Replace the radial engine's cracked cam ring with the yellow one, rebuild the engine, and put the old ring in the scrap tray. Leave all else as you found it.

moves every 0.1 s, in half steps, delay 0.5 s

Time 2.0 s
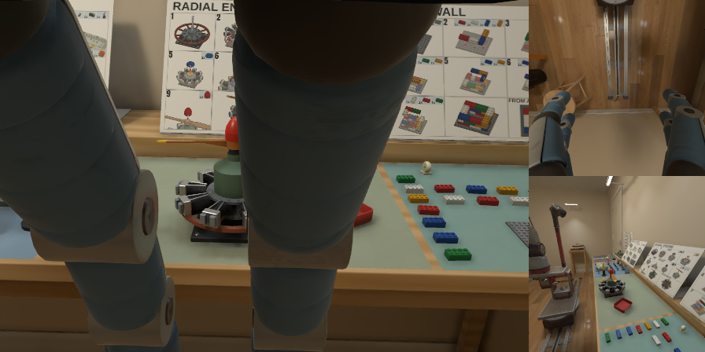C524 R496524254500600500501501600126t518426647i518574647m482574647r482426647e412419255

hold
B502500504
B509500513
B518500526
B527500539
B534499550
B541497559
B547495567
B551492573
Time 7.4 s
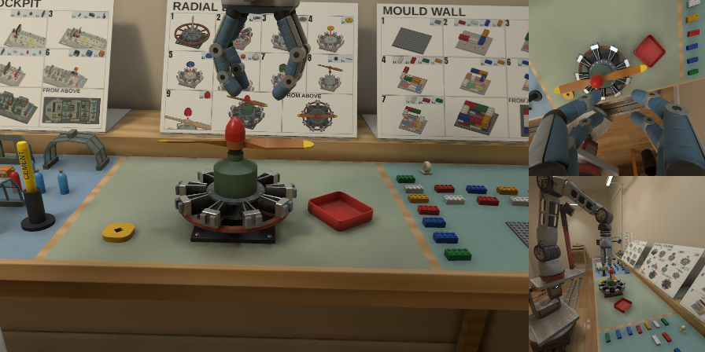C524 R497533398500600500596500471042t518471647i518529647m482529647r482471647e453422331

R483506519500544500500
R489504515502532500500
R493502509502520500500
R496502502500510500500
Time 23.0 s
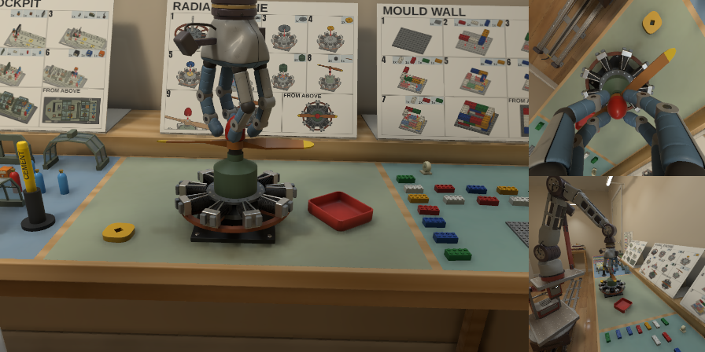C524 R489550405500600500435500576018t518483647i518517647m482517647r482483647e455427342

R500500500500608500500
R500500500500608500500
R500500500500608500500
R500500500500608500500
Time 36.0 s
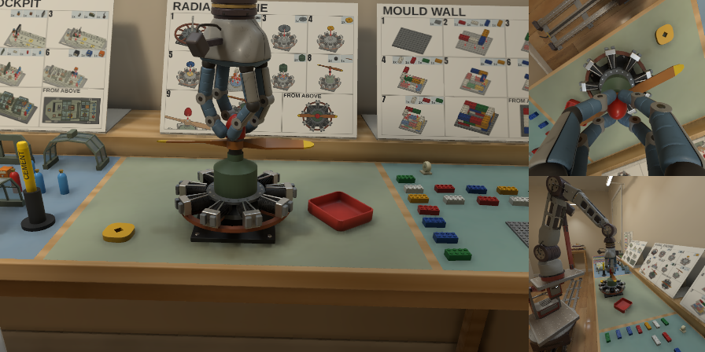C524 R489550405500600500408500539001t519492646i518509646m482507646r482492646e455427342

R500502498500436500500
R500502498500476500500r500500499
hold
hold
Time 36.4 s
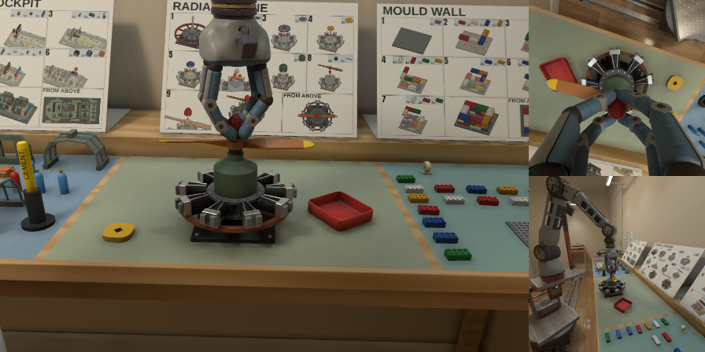C524 R489550405500600500408500460001t519492646i518509646m482508646r482492646e455427342

Rt499499500
R500500500t499498500i500502500m500502500r500499500
R500500500500504500500t499495500i500505500m500506500r500495500
R502498500500512500500t500493500i500508500m500508500r500493500
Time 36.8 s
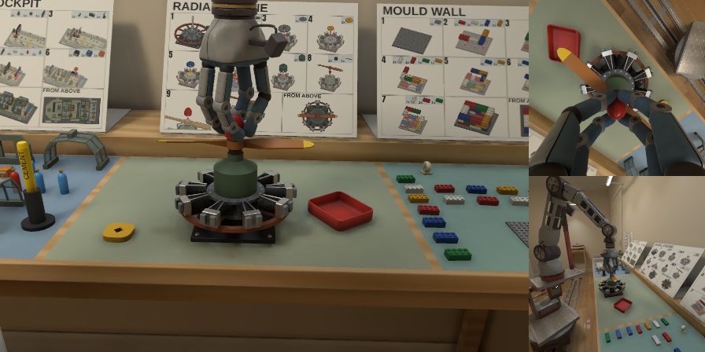C524 R489550405500600500431500428001t519492646i518509646m482508646r482491647e455427342

R502498500500548500500t500493501i500508501m500507501
R500498500500588500500r500494501
R500500500500606500500t500499500m500502500r500498500
R500500500500608500500
R500500500500608500500i500499500
R500500500500610502500i500499500
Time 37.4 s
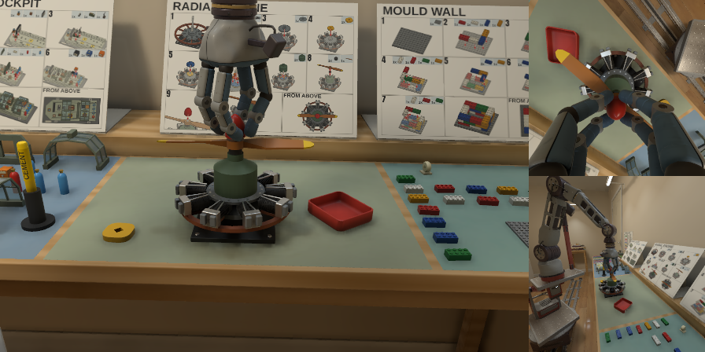C524 R489550405500600500428500431009t518487646i518512646m482513646r482488646e455427342

R500500500500610502500
R500500500500608500500
R500500500500608500500
R500500500500610502500
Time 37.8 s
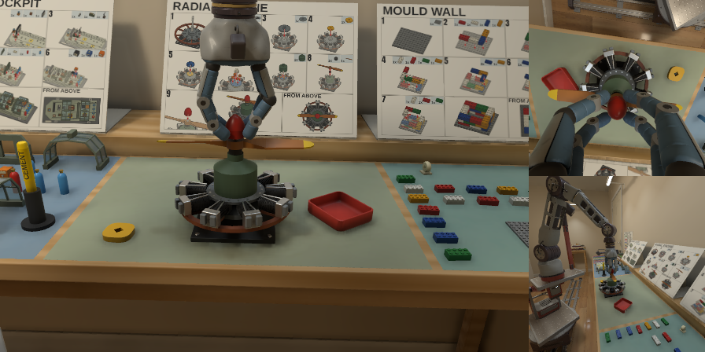C524 R489550405500600500400500495017t519484647i518517647m482516647r482483646e455426341

R500500500500610502500
R500500500500608500500
R500500500500608500500
R500500500500608502500
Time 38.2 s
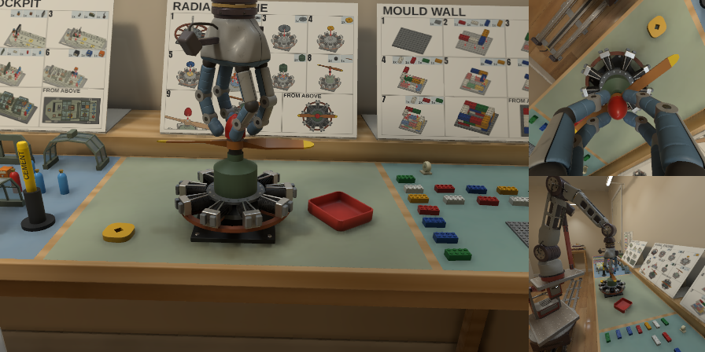C524 R489550405500600500428500569016t519484646i518516647m482517647r482483646e455426341

R500500500500610502500
R500500500500610500500
R500500500500608500500
R500500500500608500500
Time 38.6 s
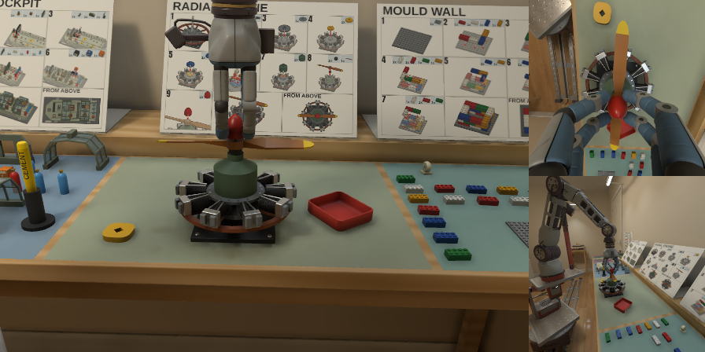C524 R489550405500600500501500600016t519484646i518516647m482517647r482483646e455426341

R500500500500610502500
R500500500500610502500
R500500500500608500500
R500500500498608500500
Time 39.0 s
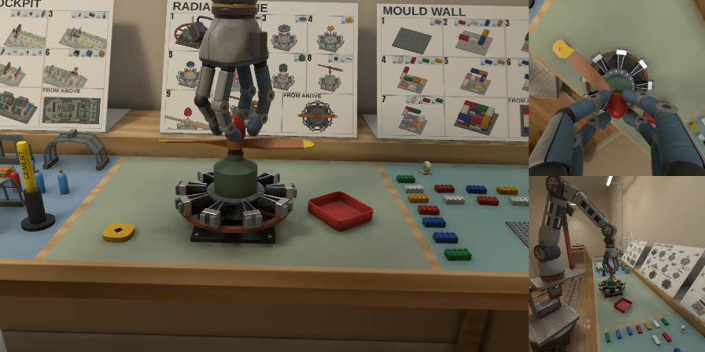C524 R489550405500600500574500568016t519484646i518516647m482517647r482483646e455426341

R500500500500608500500
R500500500500610500500
R498500500500610500500
R500500500500608500500
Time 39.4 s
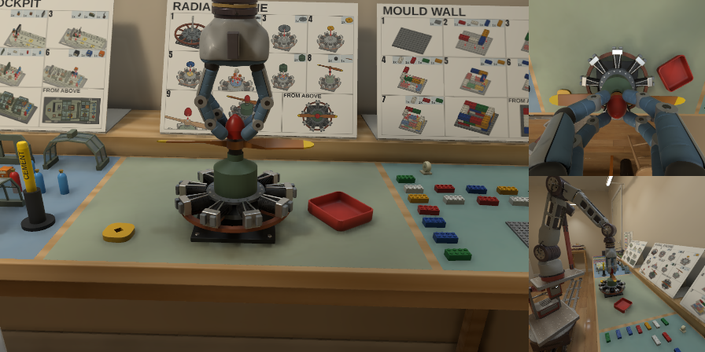C524 R489550405500600500600500493016t519484646i518516647m482517647r482483646e455426341

R500500500500608500500
R500500500500602502500
R500500500500564502500
R500500500500522500500
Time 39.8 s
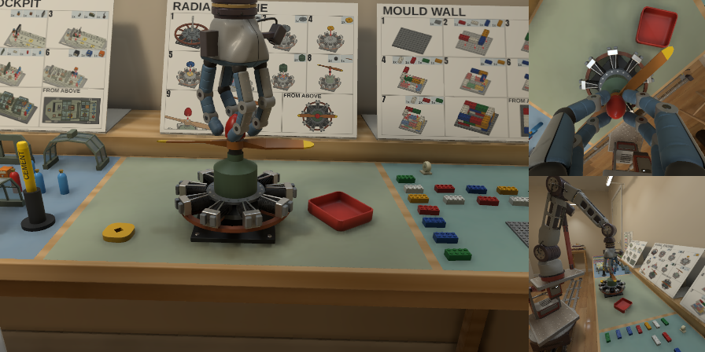C524 R489550405500600500563500423016t519484646i518516647m482517647r482483646e455426341

hold
R500500500500500500500
Rt500501500i500498500m500498500r500501500
Rt500504500i500495500m500495500r500504500
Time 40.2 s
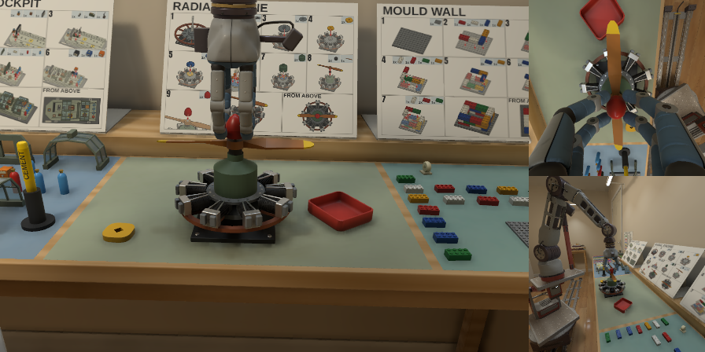C524 R489550405500600500489500401016t519484646i518516647m482517647r482483646e455426342

hold
Rt500504500m500496500r500504500
Rt500502499i500496498m500496498r500503499
Rt500506498i500491497m500492497r500508497
R500500500500492500500m500492497
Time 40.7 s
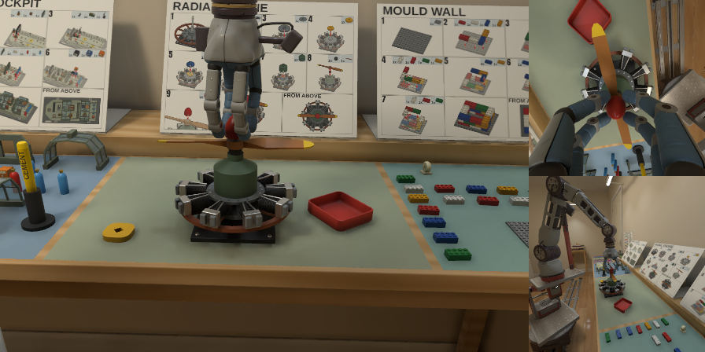C524 R489550405500600500479500402015t519484646i518515647m482516647r482484646e455426341

R500500500500454500500
R500500500500414498500
R500498500500396498500i500493497r500508497
R500498500500392500500
R500500500500390500500i500495498r500506498
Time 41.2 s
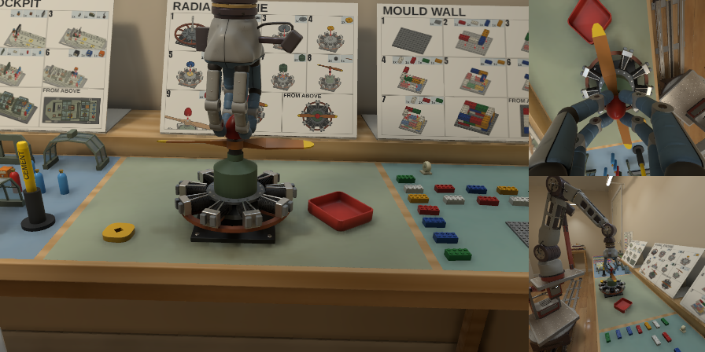C524 R489550405500600500479500402005t519489646i518510646m482510646r482488646e455426342

R500500500500390500500
R498498500500390500500t499502499m500497499r500505499
R498500500500390500500i500496498r500504499
R498500500500390500500m500498499r500503499
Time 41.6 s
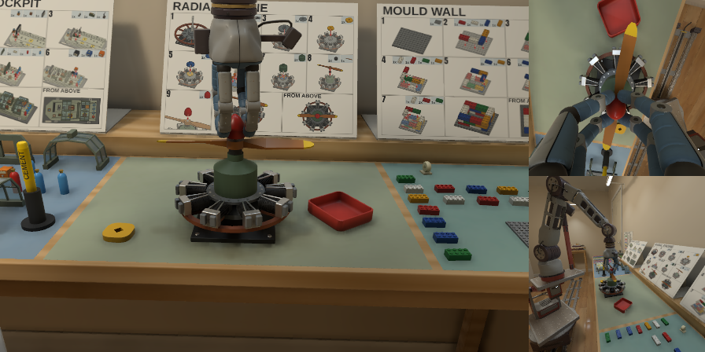C524 R489550405500600500532500405003t519490646i518509646m482508645r482489646e455426342

R498500498500390500500t499501500i500497499r500502499
R498500498500390500500m500498499
R500500498500390500500
R500500498500392500500i500497499m500498500
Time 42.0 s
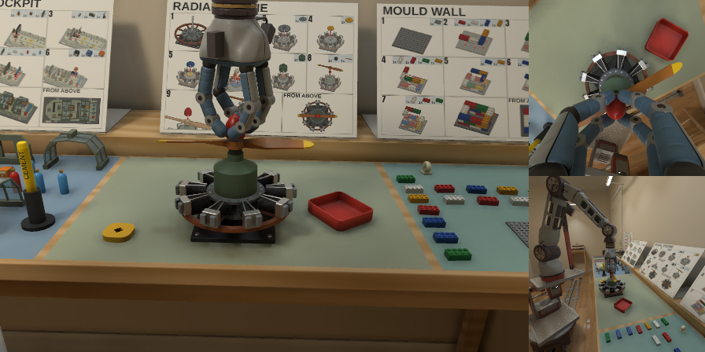C524 R489550405500600500591500458003t519491646i518509646m482508645r482490646e455427342

R500500498500392500500m500499500r500501500
R498500498500390500500t500499500i500498499r500500501
R500500498500390500500
R500500498500390500500i500499500m500499500
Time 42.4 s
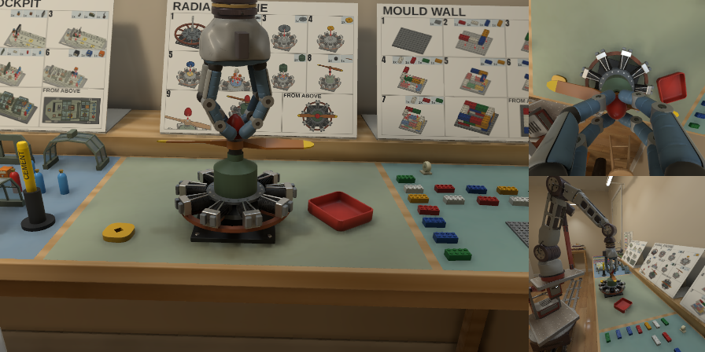C524 R489550405500600500592500538003t519491646i518510646m482509646r482490646e455427342

R500502498500390500500m500501500
R500502498500390498500r500499500
R500502498500390498500
R498500500500390500500
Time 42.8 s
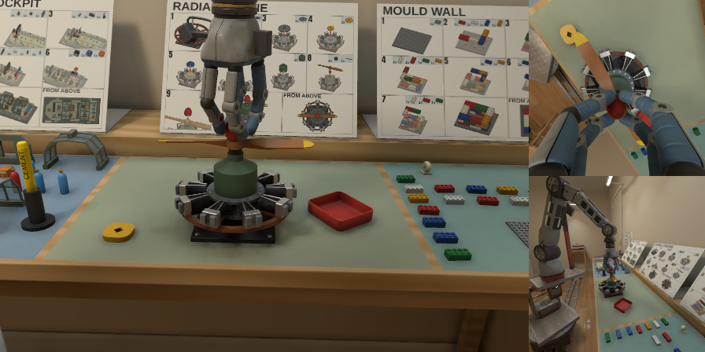C524 R489550405500600500536500593004t519491646i518511646m482510646r482490646e455426342

R500500500500392500500i500497499m500498500r500501500
R500500498500392498500t499502500i500495498m500496499r500502499
R500500498500390498500r500503499
R500500500500390500500i500496499m500497499
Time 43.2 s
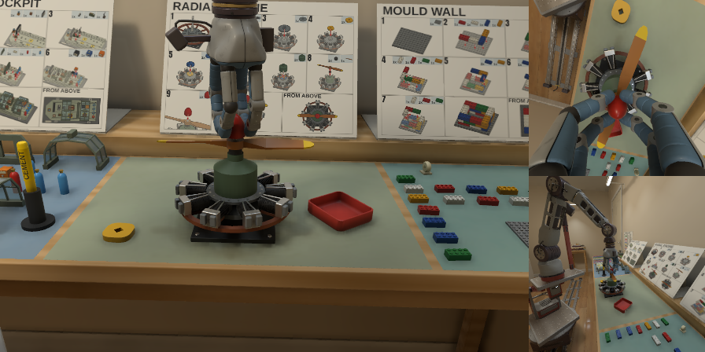C524 R489550405500600500456500590006t519490646i518512647m482510646r482490646e455426341

R500500500500390500500t500501499i500498499m500498499r500502499
R500500500500390498500m500499499r500501499
R500500498500398498500r500501500
R500500500500436500500i500499500
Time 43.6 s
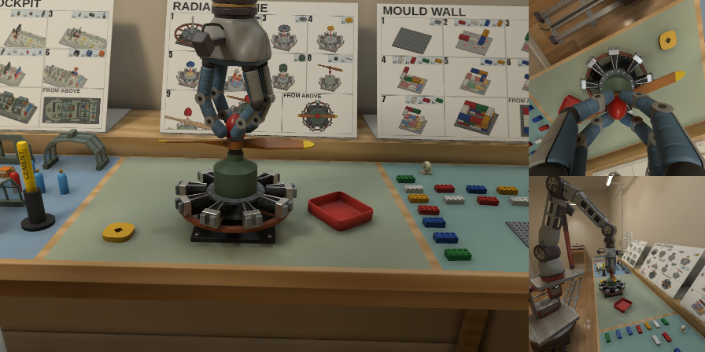C524 R489550405500600500405500530005t519490646i518511647m482510646r482489646e455426341

R500500500t500502499i500497499m500498499r500504499
R500500500500496500500t500503499i500495498m500496499r500505498
hold
hold
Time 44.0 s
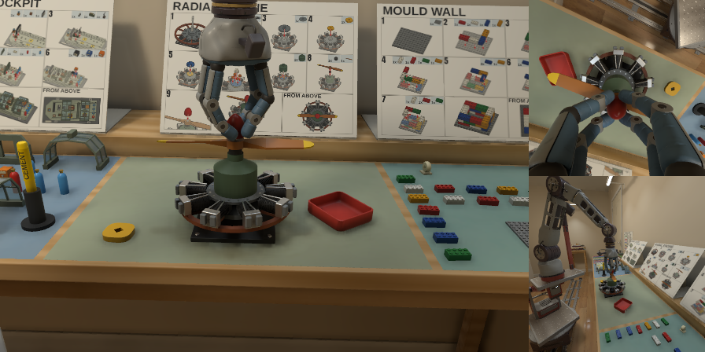C524 R489550405500600500413500450005t519490646i518511646m482510646r482489646e455426342

R500494500i500497499m500498499r500503499
R500486500t500502500
R500476500i500498499r500502499
R500472500t500501500m500499500
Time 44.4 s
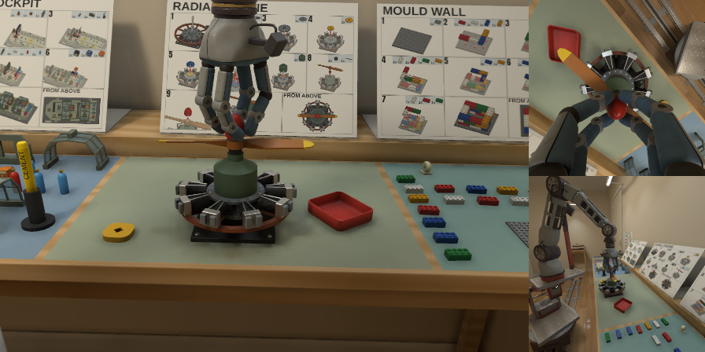C524 R489550405500600500431500428004t519490646i518510646m482509646r482489646e455426342

R500474500i500499500r500501500
R500478498t499500500m500500501
R500486500r500501500
hold
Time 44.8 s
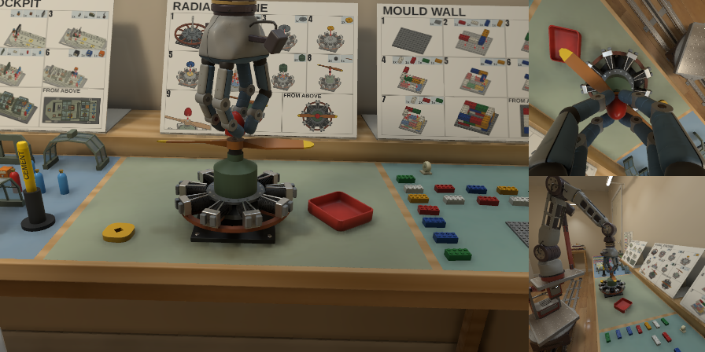C524 R489548405500600500431500428004t519490646i518510646m482509646r482489646e455426341

hold
hold
R493498509500506500500i500499500
R481500519500514500500
